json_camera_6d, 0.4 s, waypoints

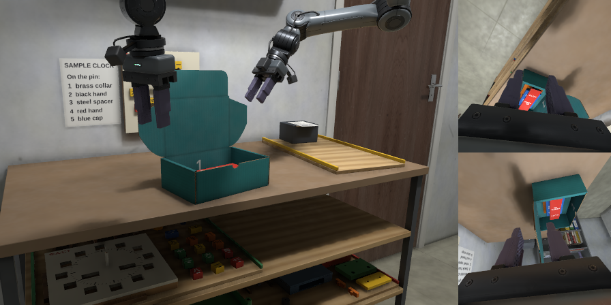R 79 -169 1118, -48 85 -20, 64 19 -74, 40. L -148 -66 723, 2 93 37, -82 -19 53, 40. Base. Camera 314, 1 -97 -23
{"right": {"position": [0.079, -0.169, 1.118], "rotation": [0.596, 0.490, 0.636, 0.642, 0.186, -0.744], "gripper": 0.040}, "left": {"position": [-0.148, -0.066, 0.723], "rotation": [-0.567, 0.314, -0.761, -0.823, -0.193, 0.534], "gripper": 0.040}, "base": [0.000, 0.000, 0.000]}

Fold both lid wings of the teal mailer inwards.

{"right": {"position": [0.080, -0.169, 1.117], "rotation": [0.596, 0.490, 0.636, 0.642, 0.185, -0.744], "gripper": 0.040}, "left": {"position": [-0.187, -0.132, 0.846], "rotation": [-0.750, 0.279, -0.600, -0.654, -0.180, 0.735], "gripper": 0.040}, "base": [0.000, 0.000, 0.000]}
